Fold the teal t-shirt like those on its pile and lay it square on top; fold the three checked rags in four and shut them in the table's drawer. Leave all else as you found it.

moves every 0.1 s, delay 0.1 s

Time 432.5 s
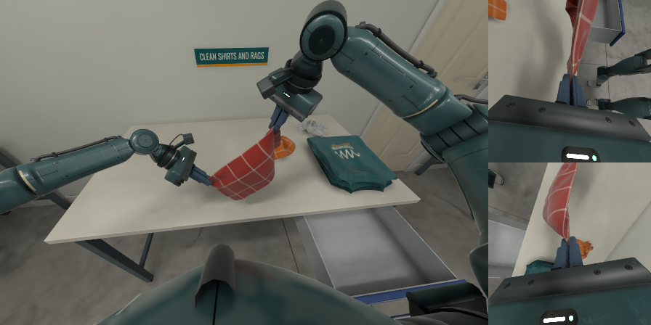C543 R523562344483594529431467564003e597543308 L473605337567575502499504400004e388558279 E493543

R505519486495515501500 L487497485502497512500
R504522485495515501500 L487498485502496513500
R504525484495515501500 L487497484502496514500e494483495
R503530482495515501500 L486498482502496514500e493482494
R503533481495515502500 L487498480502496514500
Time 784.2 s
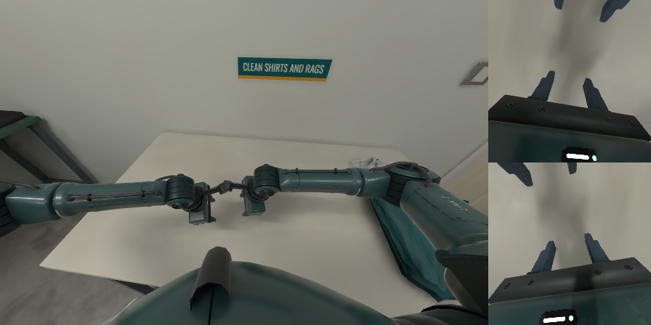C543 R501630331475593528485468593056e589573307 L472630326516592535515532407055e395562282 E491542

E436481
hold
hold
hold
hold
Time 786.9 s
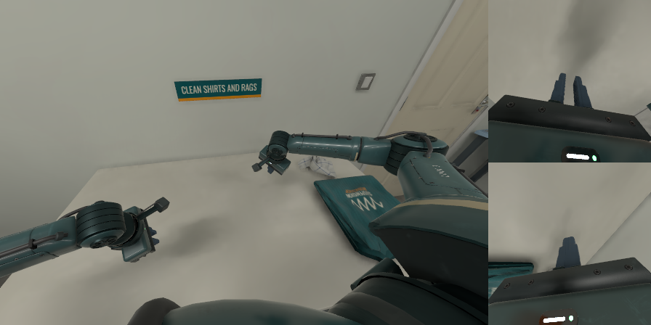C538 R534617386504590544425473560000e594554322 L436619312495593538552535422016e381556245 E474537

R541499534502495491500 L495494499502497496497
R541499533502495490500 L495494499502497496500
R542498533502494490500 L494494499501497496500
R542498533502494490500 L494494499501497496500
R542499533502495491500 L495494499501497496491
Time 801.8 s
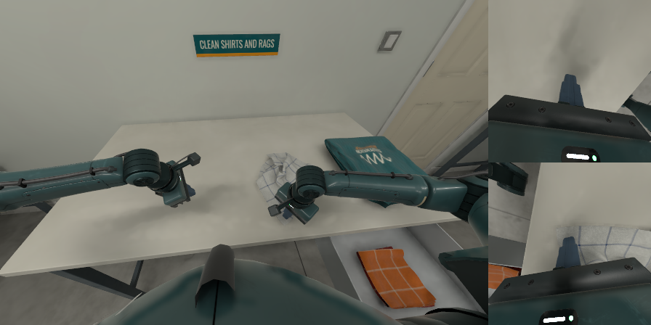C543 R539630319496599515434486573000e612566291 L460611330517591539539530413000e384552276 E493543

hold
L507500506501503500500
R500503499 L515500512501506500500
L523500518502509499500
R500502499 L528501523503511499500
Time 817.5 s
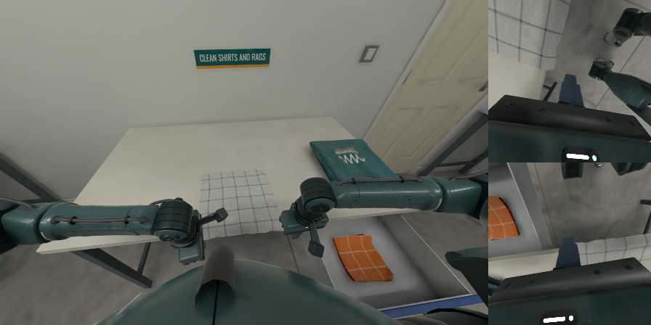C543 R541631303500600503402500482000e615562288 L471630297504599515524514404000e396569278 E493543

B467492500
B483496500
hold
hold
hold
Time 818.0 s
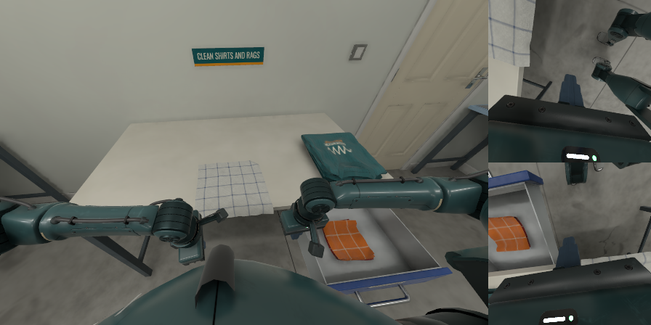C543 R541631303499600503402500482000e614563291 L471630297504599515524514404000e394569281 E493543

hold
hold
hold
hold
R499500502501503501500 L499500501502500500500
R498501504503506503510 L498501503504501500510
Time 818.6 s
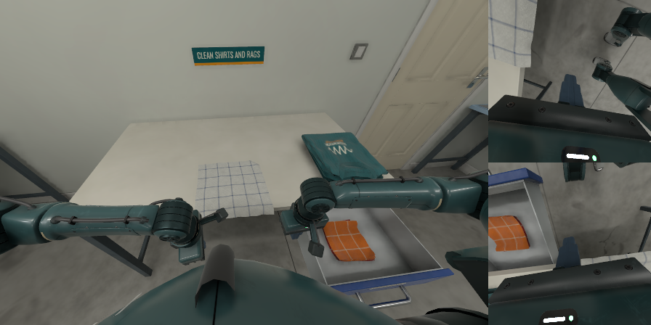C543 R541631303500600502402500482000e614562290 L471630297504599515524514404000e394569281 E493543

R498501505504509505507 L496502505505502500507
R497502506505511506509 L495503506507502501509
R496502508506513506500 L494503506508502501500
R496503509507515507508 L494503507509502500506
R497503509507515507500 L494504507509502500500
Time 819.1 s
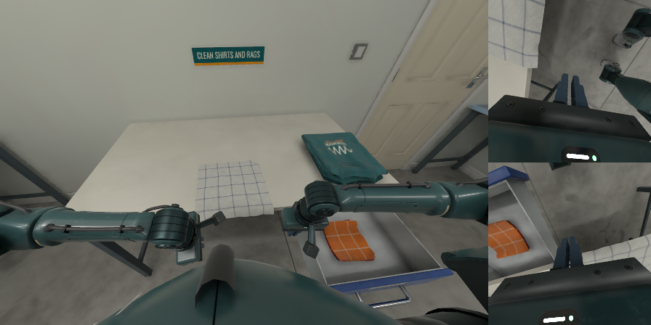C543 R540632306492599511400492498004e616563287 L469631299503597525521524405008e393569279 E493543

R497503508507515507512 L495504507509503501504
R496504509507515508500 L495504507509503501500
R496505509506515508507 L495504507509502500504
R497504508506515507500 L495504507509502500500
R497504508507515507504 L494505506509502501503
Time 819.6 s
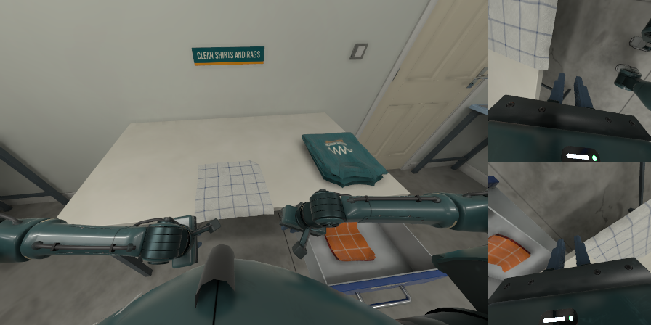C543 R538634311484595527406478524019e619566283 L466633303504591541516540410019e390571275 E493543

R497505508507514507500 L495505506510503501500
R498505508507514507504 L496505507510503500504
R498505508507515507500 L495505507509502500500
R498505507507515507503 L495505506509502501503
R498505507507515507500 L496505506509502501500
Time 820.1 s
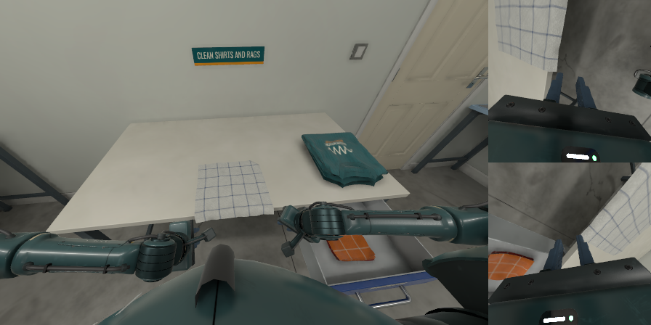C543 R537636315482588543419462544027e619571280 L463636307506583556512555417026e387573271 E493543

R498505507507514508503 L496506506509502500504
R497505507507511510500 L496506507510502500500
R496506507508508513503 L496506507511502500503e498505493
R496506506509507514500 L497506506512502499500e498505493
R496506506509506515504 L496506506512502499503
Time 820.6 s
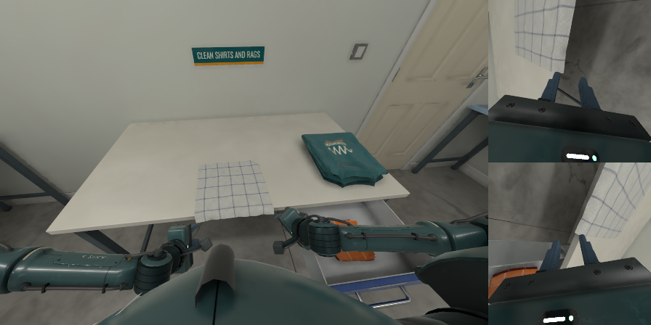C543 R535639319479578559439443554036e619577276 L461639310508572569508569428036e386576267 E493543

R496506506509505515500 L496506506511503500500
R497507506509506514503 L497507506511503500503
R497508505508506514500 L497508506511502499500
R497507505508506515503e498511489 L497508505511502499503
R497508506509506515500 L497508505512502500500
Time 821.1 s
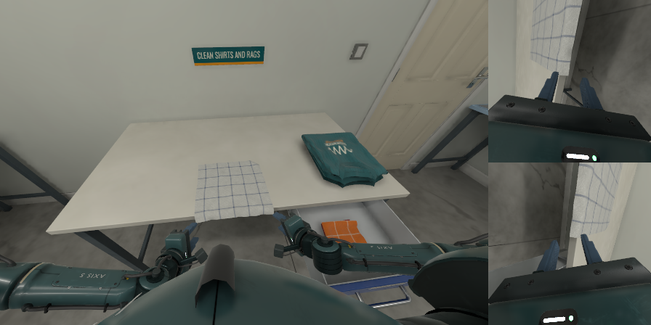C543 R533643322467560573463421548043e619582268 L459643313512555582505582444042e385579262 E493543

R497508505509506514503 L498508505512503500503
R498508504508505513500 L498508504510503499500
R499507504507505512500 L498507503509502499500
R499506503506504510500 L498505503508501500500
R499504502505503508500 L499504502506501500500
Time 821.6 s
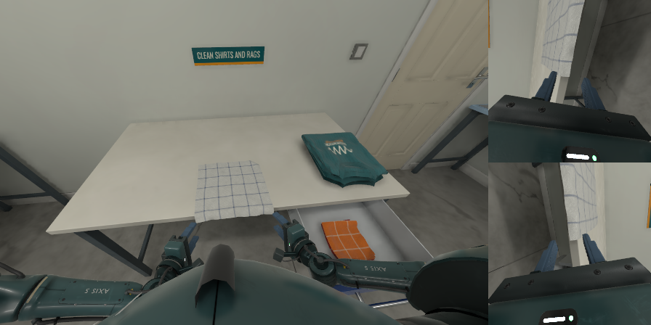C543 R532647324463541583486409539049e616590262 L458647316516540590504591459048e387584259 E493543

R499502501
L500501500
hold
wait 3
L499500501
hold
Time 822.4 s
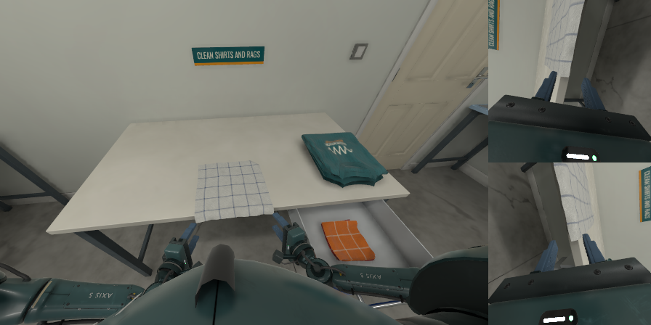C543 R532648325462533586496406534049e615592260 L458648316517533593504594466048e388585259 E493543

hold
hold
R500500503 L499501503
R499500506 L499501506
R498501509 L500501509e503498507
R497501511 L500501511
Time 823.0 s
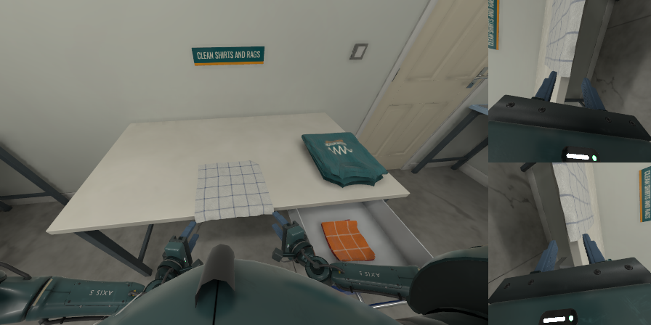C543 R531648326462533586496406534049e614592261 L457648318517533593504594466048e388585259 E493543

R497501512 L500501513
R497502513 L500501514
R498501514 L500501514
R498501514 L499502514
R497501513 L499501513
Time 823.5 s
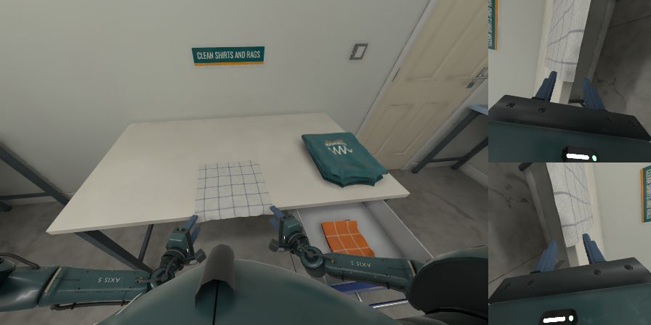C543 R530649333462533587496406534049e612594263 L457649325517533593504594466048e389585263 E493543

R497501511 L499501512
R498501509 L500501510
R499501506 L500501507
R499501503
hold
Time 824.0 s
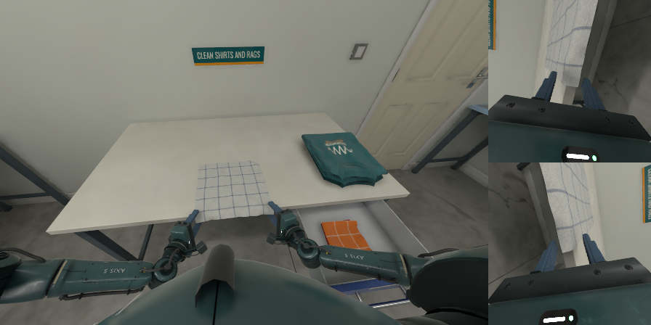C543 R529650338462533586496406534049e610595266 L457650330517533593504594466048e391585265 E493543

R500500500
L500500500
R501500500500500500485 L500500500500500500486
R500499499 L500499499
R500498498500500500476 L500498498500500500476
R500498498 L500498497
R501499498500500500484 L501498498500500500484
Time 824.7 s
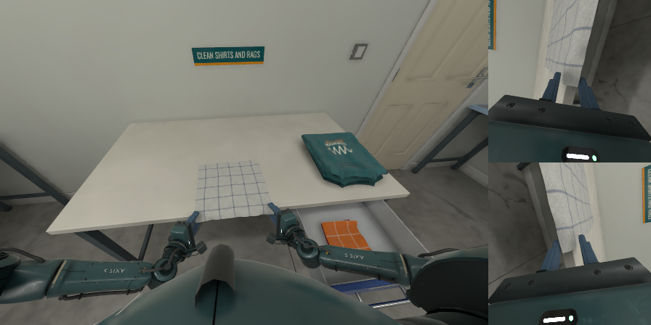C543 R529649338462533586496406534030e610595266 L457649330517533593504594466030e390584264 E493543

R500498498 L501498498
R500498498500500500484 L500498498500500500485
R500498498 L500497498
R500498498
L500501498500500500500
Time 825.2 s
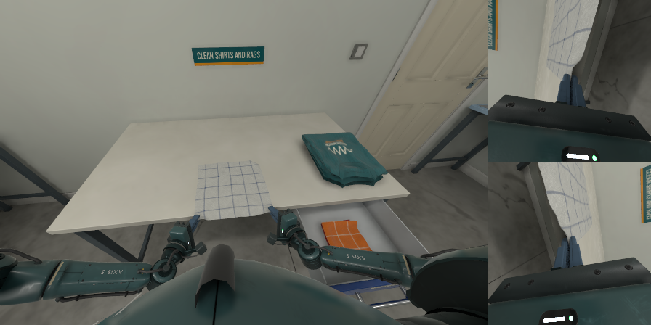C543 R529648337462533587496406534003e611594265 L457648329517533593504594466003e390584264 E493543

hold
hold
hold
R501494501497500500500 L500494501497500500500e496492504
R501486502494500499500 L499486502494500499500e492485505
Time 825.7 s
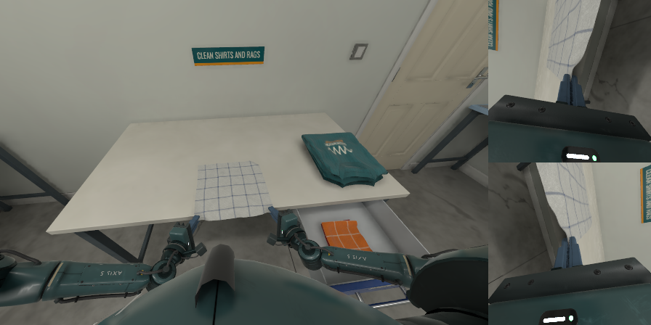C543 R529648337462533587496406534002e611594265 L457648329517533593504594466002e390584264 E493543

R500477504491500499500 L498477504491500499500
R499471504489500499500e511476517 L498472504489500499500
R499466503487500498500 L499468504487500499500
R500465503486500498500 L500466503485500498500
R500465502485500498500 L500464502485501498500
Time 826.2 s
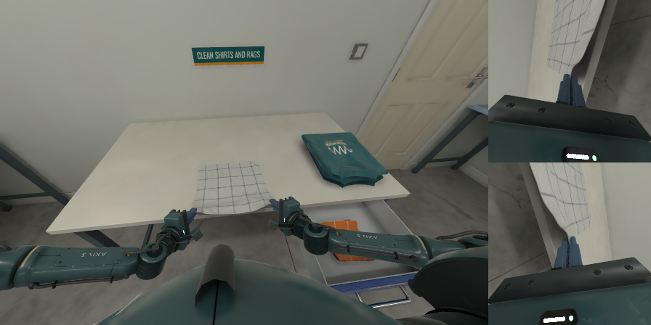C543 R529635338463548580494413549002e616584272 L456636330517548586505587451002e384572266 E493543

R500464502485500498500 L500463501485501498500e491461506
R499463500484499499500 L500464500485500499500
R500464499484499499500 L500464500485500499500
R500463498486500498500 L500464498486500499500
R500463496487500498500 L500463497487500499500
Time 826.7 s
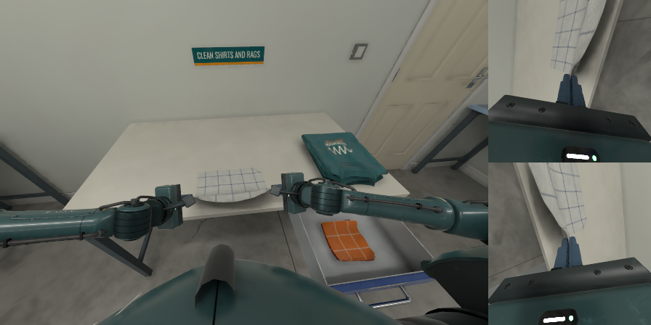C543 R529616339465569564492430571002e619569281 L456616331520568570508570429002e379553268 E493543

R500463495488500499500 L500463496487500499500
R500462494488500499500 L500463494487500499500
R500462493488500498500 L500463493488500499500e501470498
R500463492488500498500 L501463492488499499500
R501463491489500499500 L501464491489499499500
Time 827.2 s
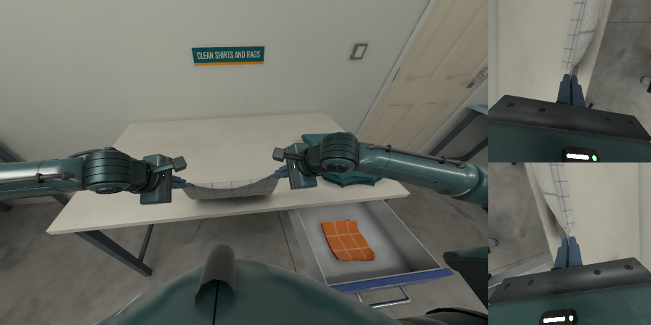C543 R529597337467581549491445583002e618558287 L456597329521581555509554417002e378536267 E493543

R502464489490499499500 L501465490490500499500
R502466488491500499500e496481508 L501466488491500499500
R501469487491500499500 L502469486491500499500
R501475488493500499500 L502476488493500499500
R501483490495500499500 L501483491495500499500
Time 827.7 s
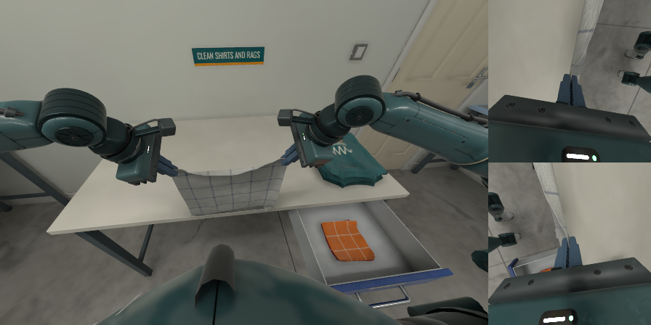C543 R530577331469589532489463592002e616549292 L457577323523589538510537408002e379527266 E493543

R501491495 L500491495
L500497498499500500500
R500500500
hold
hold
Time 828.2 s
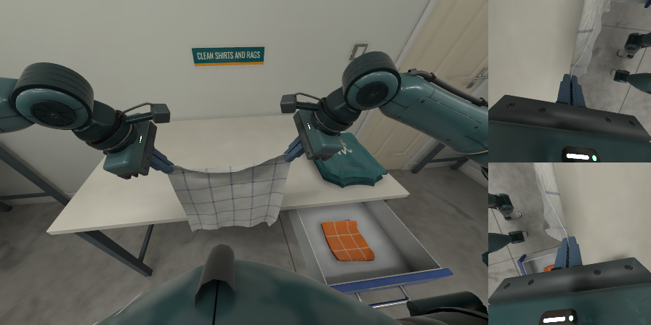C543 R530572328469591528489467594002e615547293 L457572320524591534511533406002e379525265 E493543

hold
hold
hold
hold
hold
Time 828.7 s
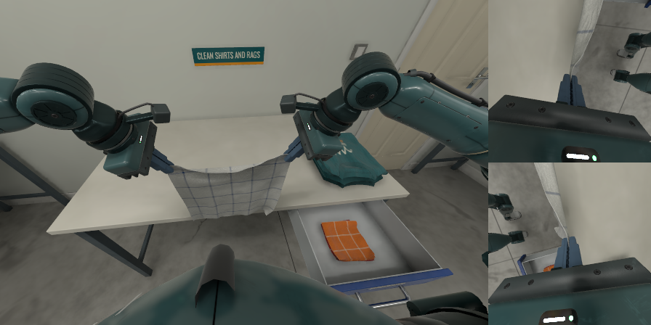C543 R530572328469591528489467594002e615547293 L457572320524591534511533406002e379525265 E493543

hold
hold
hold
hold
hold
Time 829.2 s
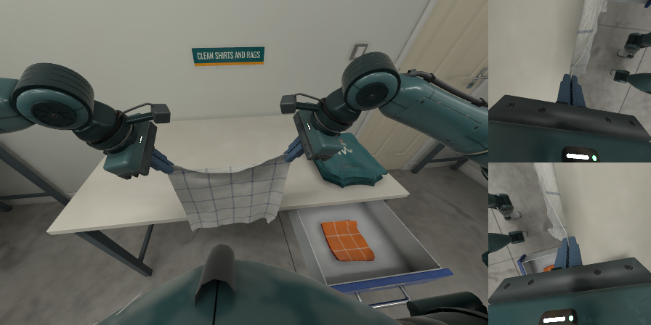C543 R530572328469591528489467594002e615547293 L457572320524591534511533406002e379525265 E493543

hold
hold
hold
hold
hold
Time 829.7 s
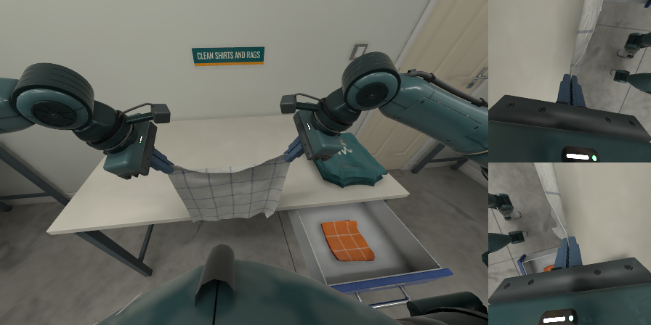C543 R530572328469591528489467594002e615547293 L457572320524591534511533406002e379525265 E493543

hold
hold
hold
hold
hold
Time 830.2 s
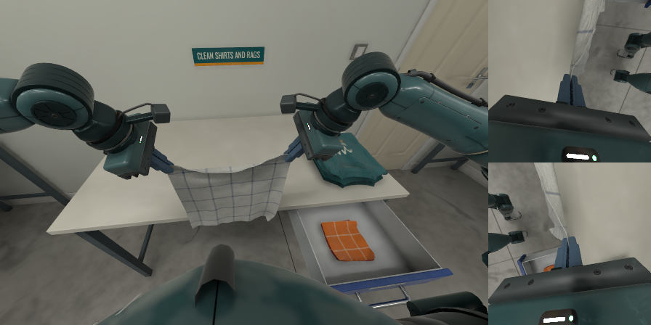C543 R530572328469591528489467594002e615547293 L457572320524591534511533406002e379525265 E493543

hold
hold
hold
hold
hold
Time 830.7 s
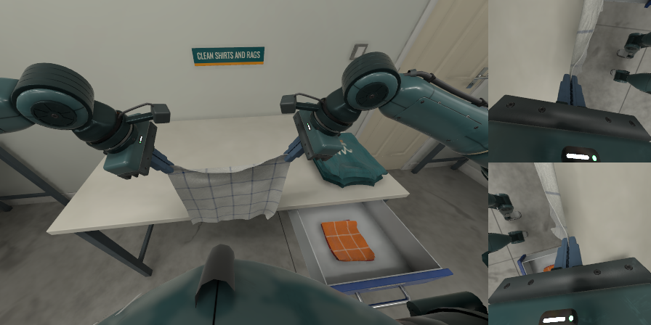C543 R530572328469591528489467594002e615547293 L457572320524591534511533406002e379525265 E493543

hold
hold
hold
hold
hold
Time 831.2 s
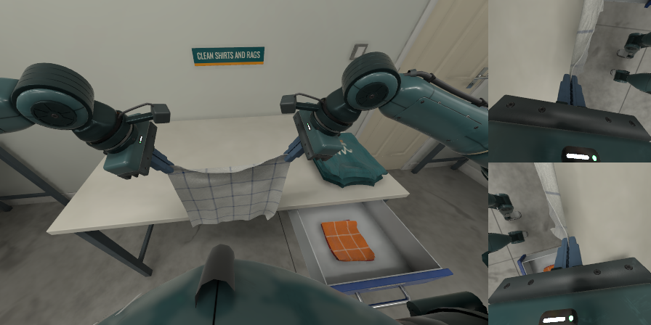C543 R530572328469591528489467594002e615547293 L457572320524591534511533406002e379525265 E493543

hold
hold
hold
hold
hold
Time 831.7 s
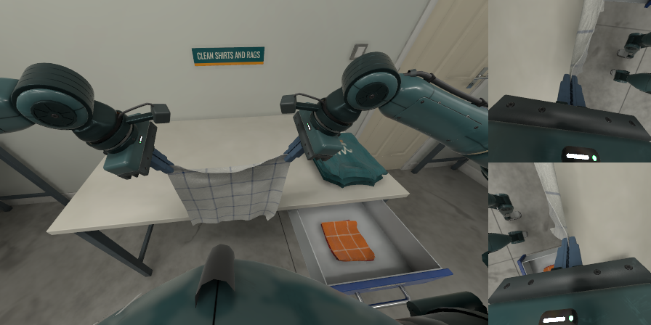C543 R530572328469591528489467594002e615547293 L457572320524591534511533406002e379525265 E493543

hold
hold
R500507500 L500507499
R501516499 L500514499
R501523499 L500522499
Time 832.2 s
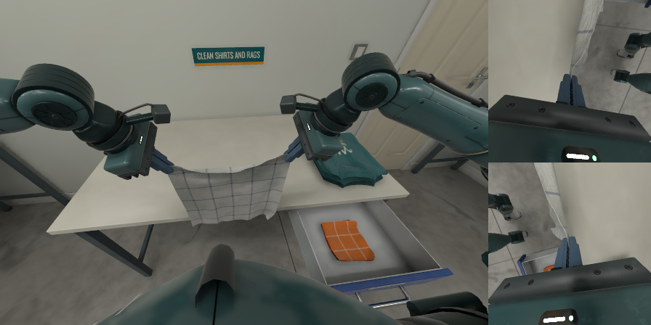C543 R530573328469591528489467594002e615548293 L457573320524591534511533406002e379525265 E493543

R501527499501500501500 L500526499501500500500e499507500
R501529499 L500528499
R501527500501500500500 L500525500501500500500
R500522504 L499522503501500500500
R499519509501500500500 L498519509501500500500
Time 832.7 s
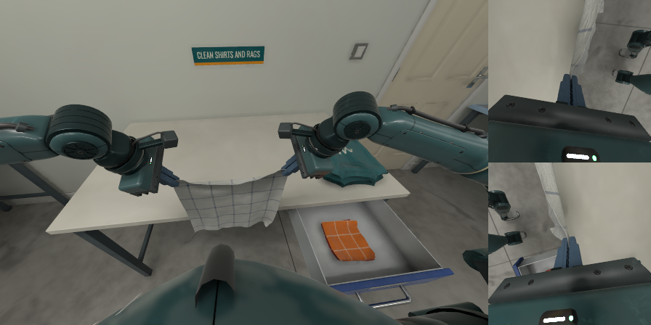C543 R531586328469590529489466593002e618553289 L457586320524591535511534406002e378529266 E493543

R497515519 L497516519501500500500
R497513528502500500500e492503508 L497513528502500500500
R496512534 L496512533
R496512535502500501500 L496512535502500500500
R496513533502501501500 L496513533502500500500
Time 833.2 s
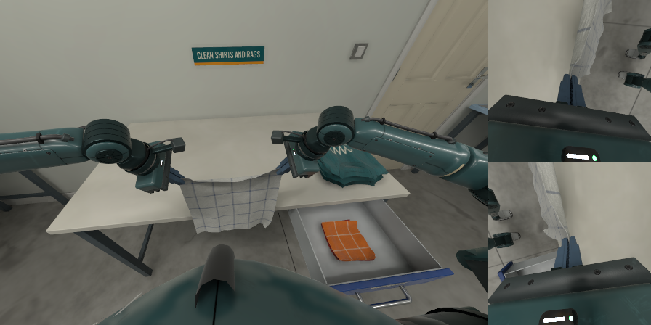C543 R530595339469590531489464593002e615556292 L456594331524590537510536407002e380533271 E493543

R496514530503501500500 L497514530503500500500e508504512
R496514528503500500500 L497514528503500501500
R497515527503500501500 L497515527503500501500
R497515527503500501500 L497515527503500500500
R497516527503500500500 L497516527503500500500
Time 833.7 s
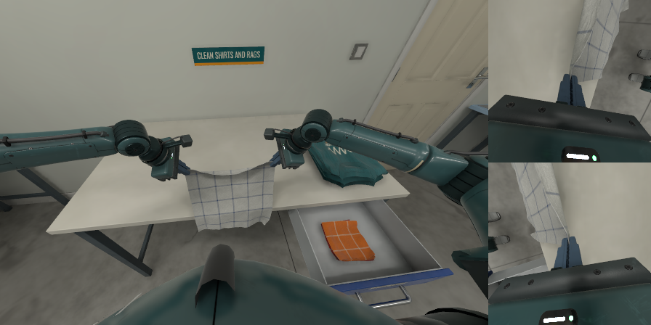C543 R528603355468588535490460591002e609560297 L454602347523588541510540409002e385537278 E493543

R496515528504500500500 L497515527503499500500
R496515528504500501500 L497515527503499500500
R497515527503500501500 L497516528504500500500
R497516527503501500500 L497516528504500501500e513508512
R497516527504501500500e491504504 L497516527504500501500e514508512
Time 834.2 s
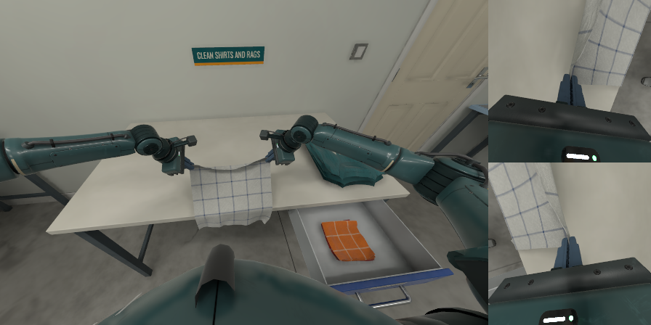C543 R526611370467586540490455589002e602565301 L452611362523586546510545411002e391543284 E493543

R497515527504500500500e485505508 L497515527504500500500e514510511
R497513528504500501500 L497515527503500500500
R496513528503500501500 L497513528504500500500
R497511527504500500500 L497511528504500501500
R497509525504500500500 L497510525504500501500
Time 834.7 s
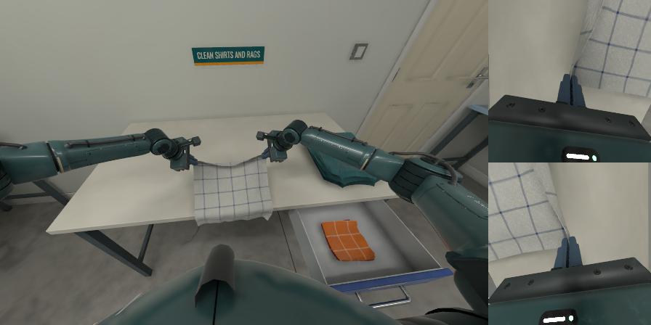C543 R525619384467583545490450586002e593568305 L451619376522583551510550414002e399548290 E493543

R497507521503501500500 L498507521
R498505515503501501500 L498505515502499500500
R499501508 L499502508
L499501502501500500500
hold
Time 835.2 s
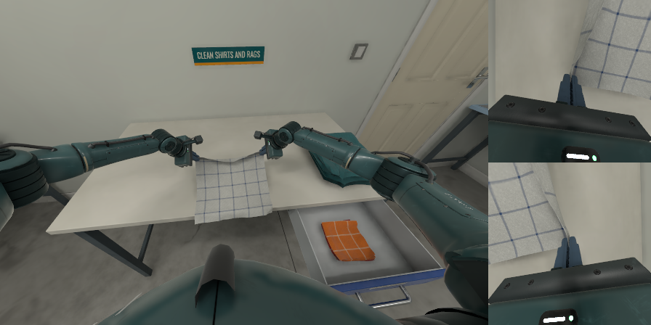C543 R523623394467581549491446583002e587570307 L450623386521581555510554416002e405553293 E493543

R500500500
hold
hold
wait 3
R500500502 L500500503501500500500
R500501505501500500500 L499500506
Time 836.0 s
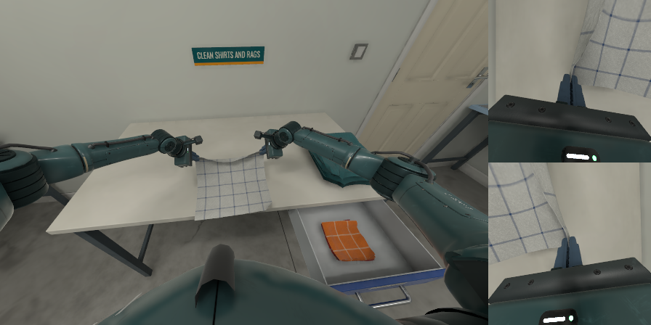C543 R523623394467580549491445583002e587570308 L450623386521581555509554416002e404553293 E493543

R499501507 L499501509501500500500
R499501508502500500500 L499501511502500500500
R500500509 L499501511
R500501509502500500500 L498501511502500501500
R499501507 L499501509
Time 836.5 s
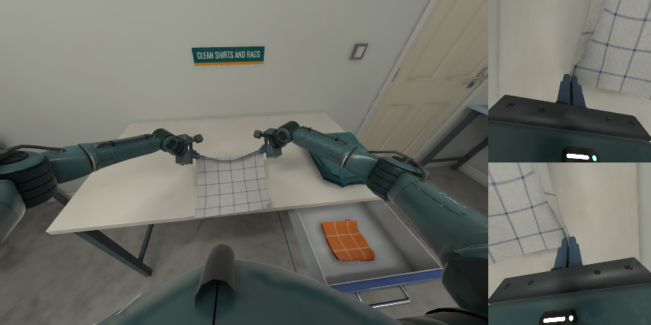C543 R523623397467580551491444582002e584570309 L449623390521580557509556418002e407555295 E493543

R500501505501500500500 L499501507501500500500
hold
L500500501501500500500
R500500500
hold
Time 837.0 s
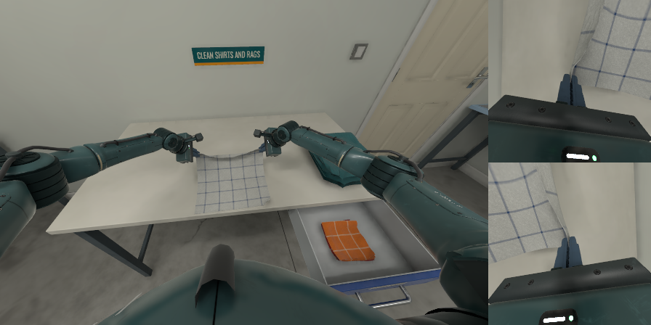C543 R523623400466579552491443581002e582570309 L449623393521579558509557418002e410556296 E493543

hold
R500500497501500500500 L499500496
R499500493 L499501491501499500500e491492496
R499502488502499500500 L499502485502499500500
R499502484503499501500 L500502481502499500500
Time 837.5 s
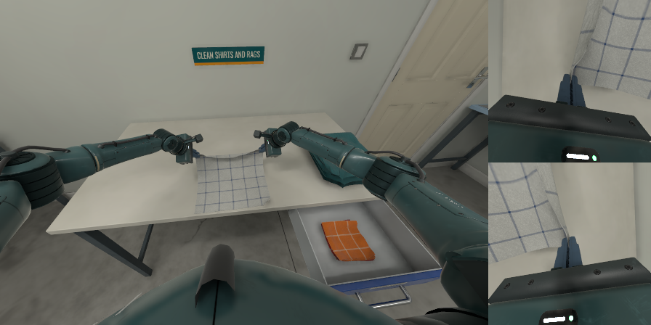C543 R523623399467578552491442581002e584571308 L449623392521579558509558419002e408555295 E493543

R499503481503499501500 L500503478502499500500
R499502481503498501500 L501503476503499501500
R500504480504499500500 L502503476505499501500
R501503480505500500500 L503503476506500500500
R502504478506500501500 L503503477506500500500
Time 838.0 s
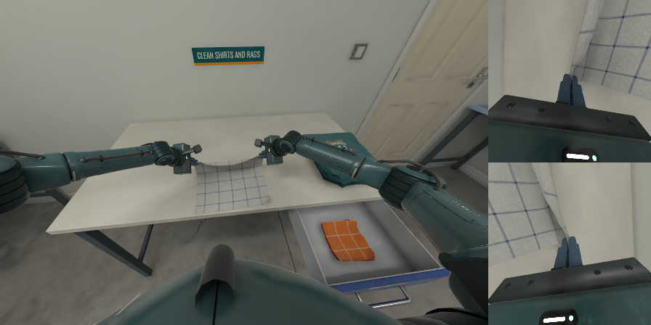C543 R523625389465575556490437577002e592573303 L449625380519575563510563423002e399553289 E493543

R503503478506500502500e519504486 L503504477506500501500
R504504478506500501500e518505485 L504504477506500501500
R504504479506500501500 L504504477507500501500
R504505478507500501500 L503504478507500501500
R504505478507500501500 L503504478507500501500
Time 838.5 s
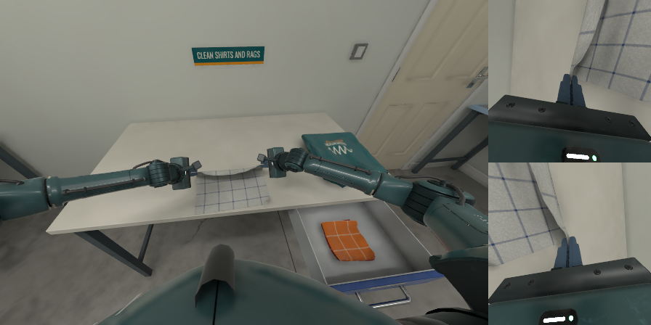C543 R524627377464568564491429570002e601577295 L451627367518568571509571430002e391560281 E493543

R503506479507500501500 L503505478507500501500
R503507479507500501500 L503506478508500501500
R503508479508500501500 L503507479508500501500
R503508478507500501500 L503508479507500500500e496514486
R503509479507500501500 L503509479507500500500
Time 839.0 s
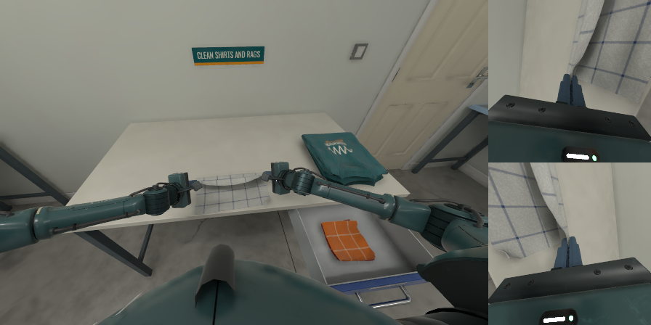C543 R526629367463559571492421561002e607583285 L452629357517559579508579439002e386569272 E493543

R503510480507500501500 L503511479506500501500
R503513480506500501500 L503512480506500501500
R503513482506500501500 L502513482507500501500
R502514484506500501500 L502514484507500501500
R501515486506500501500 L502514486506500501500
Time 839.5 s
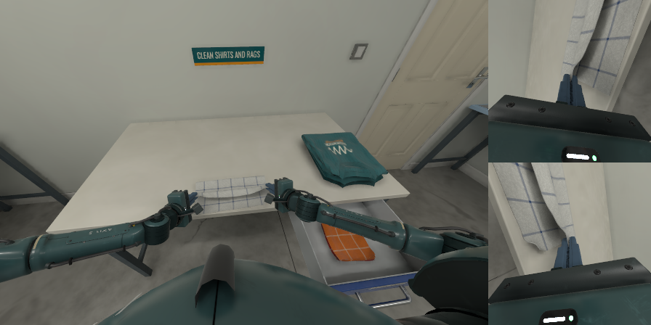C543 R527636355461549578493414550002e610591273 L454636345516549586506586450002e385577264 E493543

R502513490505501501500 L502512490504500500500
R502510493504501500500 L501510493503500500500
hold
hold
R500500500 L500500500
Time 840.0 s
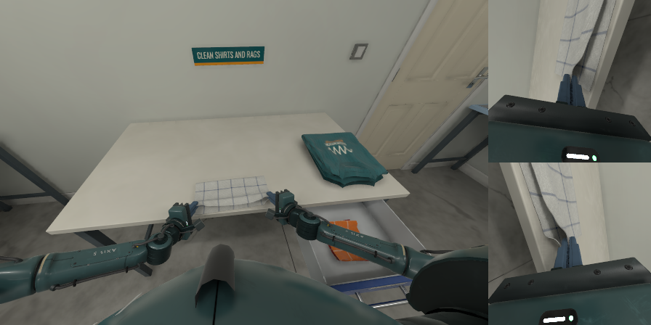C543 R528641350461542582494410543002e609596265 L454641340516542589506590456002e387583260 E493543

hold
hold
R500500499 L501500498501500500500
R500501497 L502500497
R501503496501500501500 L502501495501499500500
R501504495502500501500 L502502494502500500500
